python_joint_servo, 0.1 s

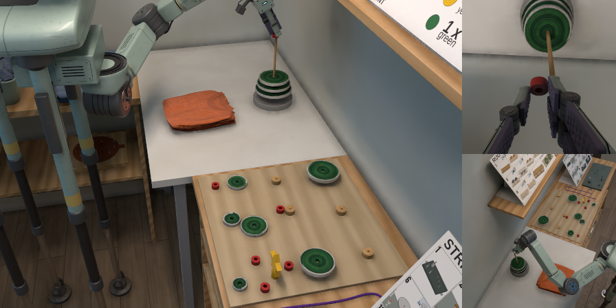R joints -75 100 58 89 92 97 155, 752 281 1089, 46 7 -89, -16 99 0, 20. Torso joints 608. Base. Camera 450 -1233 1728, 8 80 -60, 99 -10 0
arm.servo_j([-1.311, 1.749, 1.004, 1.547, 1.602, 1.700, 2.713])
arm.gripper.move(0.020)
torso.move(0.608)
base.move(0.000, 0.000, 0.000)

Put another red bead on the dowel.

arm.servo_j([-1.308, 1.754, 1.012, 1.494, 1.614, 1.690, 2.760])
arm.gripper.move(0.011)
